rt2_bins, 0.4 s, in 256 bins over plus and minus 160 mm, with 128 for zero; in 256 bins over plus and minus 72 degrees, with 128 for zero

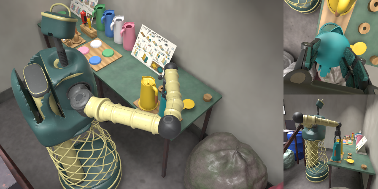R 625 -242 282, 0 0 -100, 97 25 0, 60. Base. Camera -87 -1253 1665, 30 59 -75, 89 -46 -1

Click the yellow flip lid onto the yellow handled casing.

0 149 131 149 128 128 98 13 128 128 128
